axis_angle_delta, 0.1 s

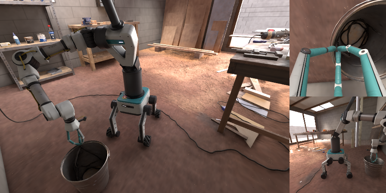R 545 -188 281, 1 0 -100, 87 50 1, 1, tips 0 -12 199, 6 1 200, -2 3 200. Base. Camera 979 440 1009, -81 -28 -52, -31 95 -3

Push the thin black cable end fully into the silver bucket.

position: 1.7 2.0 -0.1; gripper: 0.2; thumb: 0.0 0.8 -0.2; index: -1.3 -0.6 -0.5; middle: 1.0 -0.8 -0.5
base: 0.0 0.0 0.0
